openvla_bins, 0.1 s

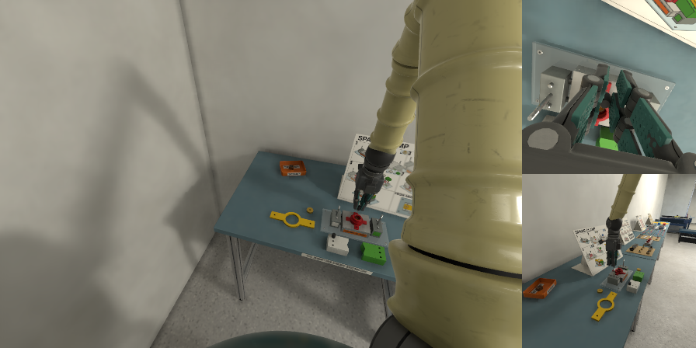R 388 113 819, 1 78 63, 95 19 -24, 12. Base. Camera 698, 0 -78 -63

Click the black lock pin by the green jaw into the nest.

128 128 128 128 128 128 6 128 128 128
